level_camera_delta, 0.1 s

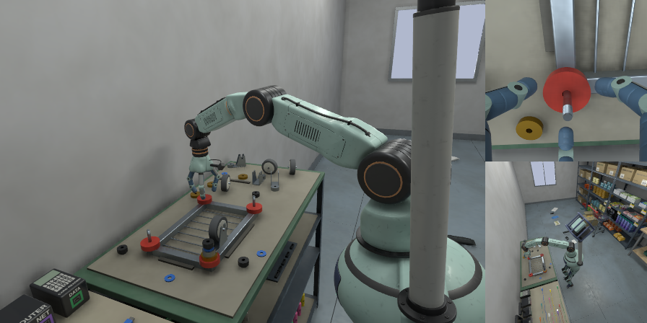R -174 532 1147, 0 100 0, -85 0 -53, 68, tips 0 -42 147, 36 21 146, -37 21 147. Base. Camera 607, -2 34 94, 100 4 0

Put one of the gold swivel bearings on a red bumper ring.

R505459505499511499499t500500500i500500501m500500500 B500500500
